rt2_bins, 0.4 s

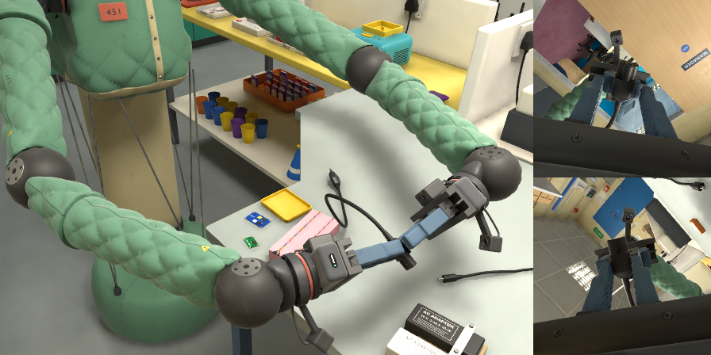R 1056 102 170, 13 99 1, -52 7 -85, 23. L 1055 130 172, 16 -97 -18, 53 -7 85, 44. Camera 1412 -287 639, -72 39 -57, 48 88 0

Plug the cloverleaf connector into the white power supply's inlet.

0 128 127 123 113 120 133 255 122 162 137 134 127 128 153
